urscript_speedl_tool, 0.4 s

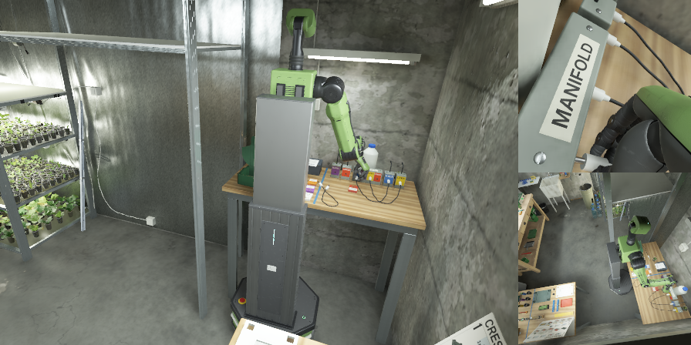R 623 762 1715, -26 96 12, 79 28 -55, 9, tips 13 33 125, 24 56 126, 6 58 126, -10 43 56. Base. Camera 1688, 2 40 92, 100 -4 0

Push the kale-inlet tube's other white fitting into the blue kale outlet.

speedl(in_tool([0.025, -0.013, -0.005, 0.02, -0.05, 0.03]), a=5)
rq_move(255)
set_thumb([0.005, 0.035, -0.022])
set_index([-0.006, -0.016, -0.010])
set_middle([-0.001, -0.017, -0.012])
set_ring([0.000, 0.000, 0.000])
set_base([0.000, 0.000, 0.000])
